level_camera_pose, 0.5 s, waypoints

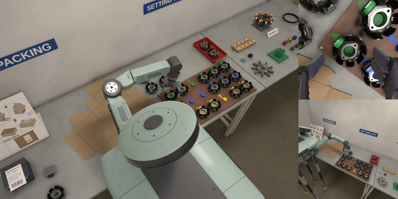R 132 1149 869, 0 100 1, 96 0 -27, 93. Base. Camera 1225, 0 82 58, 100 0 0
R533787467500600501596500473093 B500500500

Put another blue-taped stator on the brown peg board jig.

R515782484500600500593500537093
